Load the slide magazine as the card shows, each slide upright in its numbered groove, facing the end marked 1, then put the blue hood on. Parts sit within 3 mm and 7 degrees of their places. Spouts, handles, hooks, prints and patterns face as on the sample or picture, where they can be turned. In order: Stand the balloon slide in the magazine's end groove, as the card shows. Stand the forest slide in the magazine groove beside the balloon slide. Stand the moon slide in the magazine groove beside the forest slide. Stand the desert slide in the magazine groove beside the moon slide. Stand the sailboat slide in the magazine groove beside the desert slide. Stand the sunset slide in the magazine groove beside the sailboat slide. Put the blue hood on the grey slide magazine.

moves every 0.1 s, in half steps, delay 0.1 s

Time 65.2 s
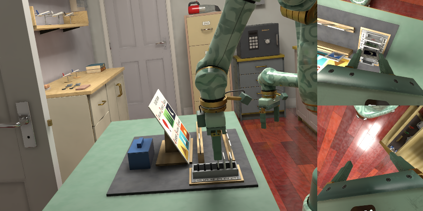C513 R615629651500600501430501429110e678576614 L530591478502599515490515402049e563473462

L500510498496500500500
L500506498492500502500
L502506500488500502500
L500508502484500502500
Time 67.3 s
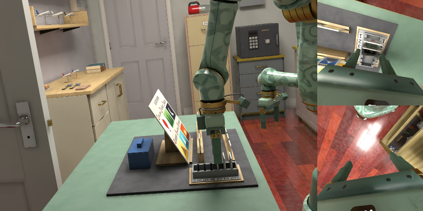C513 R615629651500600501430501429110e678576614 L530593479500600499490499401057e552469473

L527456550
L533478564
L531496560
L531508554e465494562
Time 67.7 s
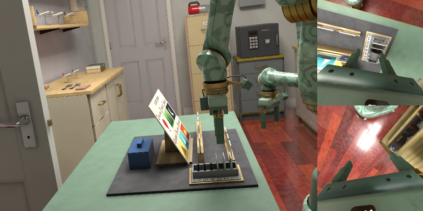C513 R615629651500600501430501429110e678576614 L534583488500600499490499401057e552459481

L533514552502498498500e488512508
L535520556
L533526556
L520526540
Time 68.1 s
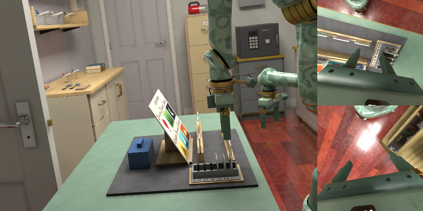C513 R615629651500600501430501429110e678576614 L541586499501600499491499400057e549461484

L508522522
L504514508
hold
hold
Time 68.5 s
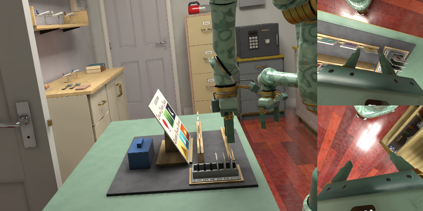C513 R615629651500600501430501429110e678576614 L544591505501600499491500400057e548469478

hold
L498506498
L498516498500500502500
L500524498
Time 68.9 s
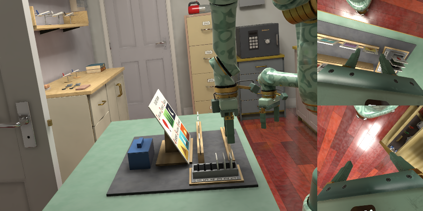C513 R615629651500600501430501429110e678576614 L543591505500600500491500400057e548469478

L500530500
L500528500
L500520500
L500510500
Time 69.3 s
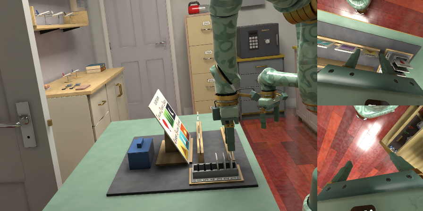C513 R615629651500600501430501429110e678576614 L543597505500600500491500400057e547476475

hold
hold
hold
L500500500500500500497
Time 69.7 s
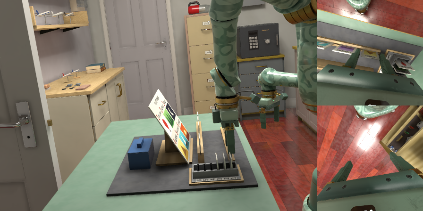C513 R615629651500600501430501429110e678576614 L543599505500600500491500400057e547478475

hold
L502498500500500500497
L502498500
L500500500500500500497
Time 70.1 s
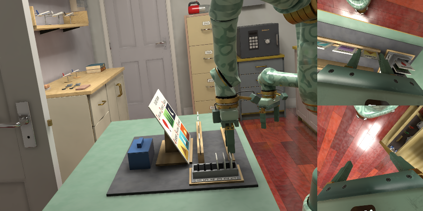C513 R615629651500600501430501429110e678576614 L543599505500600500491500400051e547478475

L500500500
L500500498500500500497
hold
L500492500
L500476500
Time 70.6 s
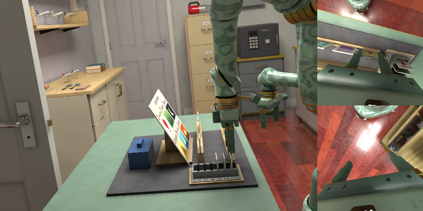C513 R615629651500600501430501429110e678576614 L543599505500600500491500400049e547478475

L492456498
L476438492504500498500
L464440486506500498500
L460458478508502500500e501444550
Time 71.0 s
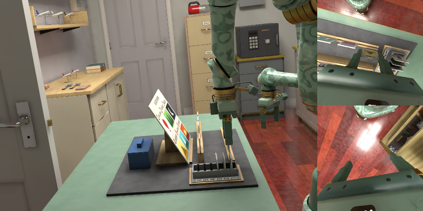C513 R615629651500600501430501429110e678576614 L541590504500600500491501400049e548467480

L458474468506502502500e518478496
L460480462506500500500e537500448
L461490446510500498500e549524417
L459504426512500498500
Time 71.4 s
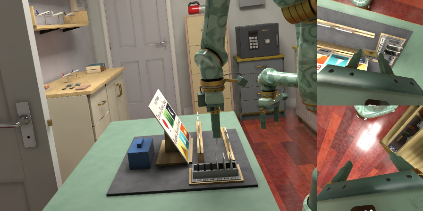C513 R615629651500600501430501429110e678576614 L532583498500600505491505401049e552460481

L465522420512500498500
L477532428510502500500
L491532450506502500500
L504526474
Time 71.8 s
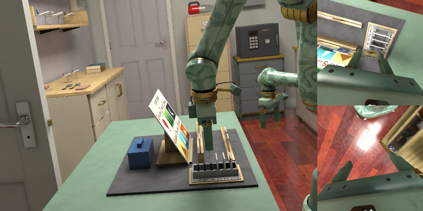C513 R615629651500600501430501429110e678576614 L525587482502599514491514401049e561471464

L506516490
hold
hold
hold
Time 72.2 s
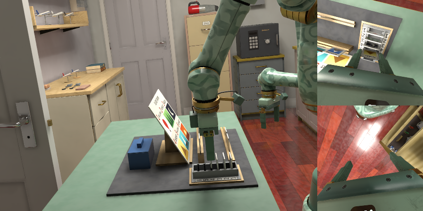C513 R615629651500600501430501429110e678576614 L525591478502599515490515402049e561474463

L500504500
L500510500
L500512498496500500500
L500508498492500500500
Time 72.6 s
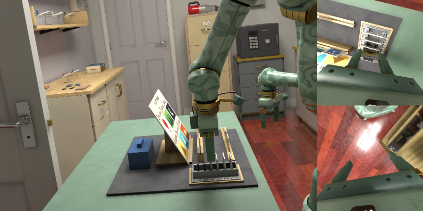C513 R615629651500600501430501429110e678576614 L525592478502599515490515402049e560475463

L500506500488500502500
L500506502484500502500
L500510502484500502500
L500516502488500502500
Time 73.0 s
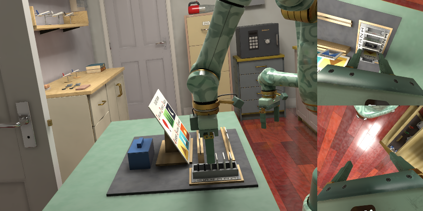C513 R615629651500600501430501429110e678576614 L525594479501600506490506401049e556474467

L500520502492500500500
L502518502
L502510500
hold
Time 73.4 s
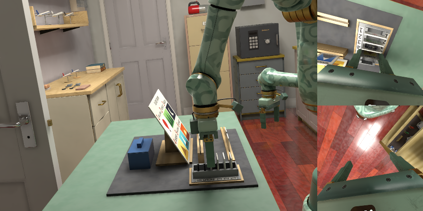C513 R615629651500600501430501429110e678576614 L525597479501600499490499400049e552476471

hold
hold
L500500500500500500508
hold
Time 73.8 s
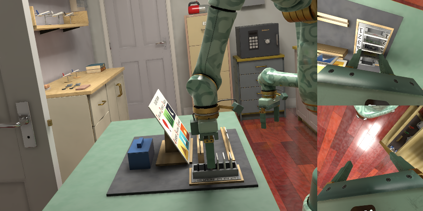C513 R615629651500600501430501429110e678576614 L525598479500600499490500400049e551476471

hold
hold
L502494502
L502480500
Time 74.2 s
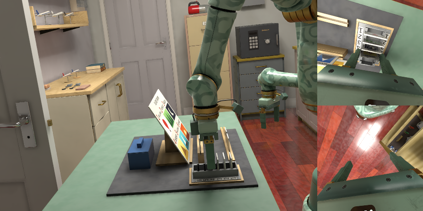C513 R615629651500600501430501429110e678576614 L525598479500600499490499400057e551476471

L500460500
L500440500
L506438510
L514456536
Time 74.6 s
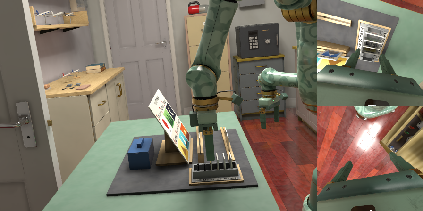C513 R615629651500600501430501429110e678576614 L525590479500600499490499400057e554469471

L523478564
L529492584498500500500
L533498596
L537502602
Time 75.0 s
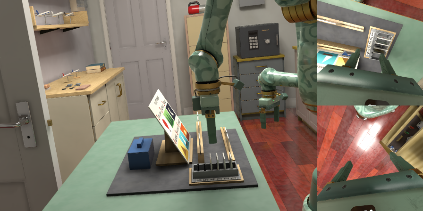C513 R615629651500600501430501429110e678576614 L529584491500600499490499400057e552461479

L539506600
L539510600
L537510598
L535510598
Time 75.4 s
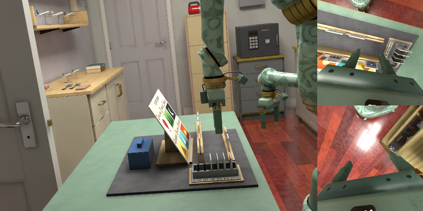C513 R615629651500600501430501429110e678576614 L537585513500600498490498401057e544462491

L533512594502498500500
L529514586
L525516566
L514520540
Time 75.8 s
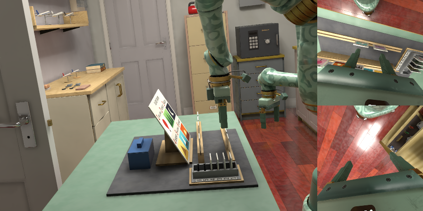C513 R615629651500600501430501429110e678576614 L544588533500600498490498400057e538473493

L506518518
hold
hold
L502500500502500500500
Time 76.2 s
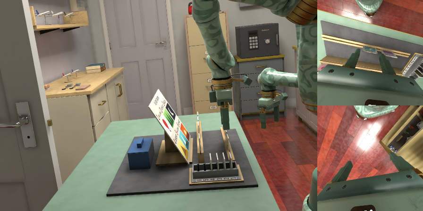C513 R615629651500600501430501429110e678576614 L546591538500600499491499400057e535479496

hold
hold
L500506500
L502514500
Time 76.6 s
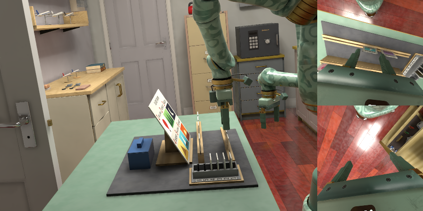C513 R615629651500600501430501429110e678576614 L546591538500600500490500400057e535479495

L502524500
L500530500
L500528500
L502520500
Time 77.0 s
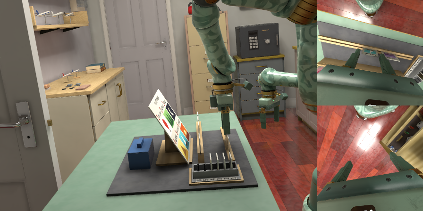C513 R615629651500600501430501429110e678576614 L546596538500600500490500400057e534483496

L502510500
hold
hold
L500500500500500500497
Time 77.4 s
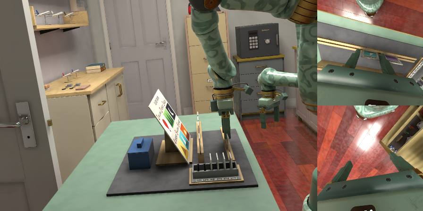C513 R615629651500600501430501429110e678576614 L547599538500600500491500400057e533486497

hold
L500498500500500500497
hold
L502500498500500500497
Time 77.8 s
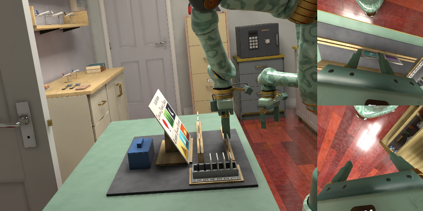C513 R615629651500600501430501429110e678576614 L547599538500600500491500400050e533486497

hold
L500500500500500500497
L500500500
L500498500
L500484500
L500468500
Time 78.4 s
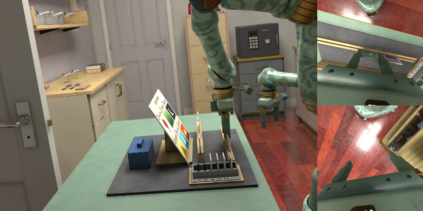C513 R615629651500600501430501429110e678576614 L547599538500600500490500400049e533486497

L500446500
L500430494
L488436470
L475452442502500500500
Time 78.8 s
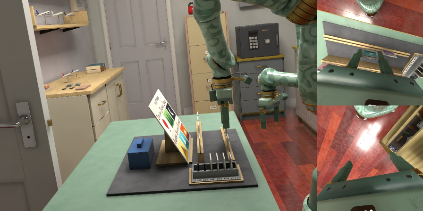C513 R615629651500600501430501429110e678576614 L546588538500600500491500400049e536477494

L467466420506500500500
L463472410506500500500
L459476408506500500500
L457478406506500500500
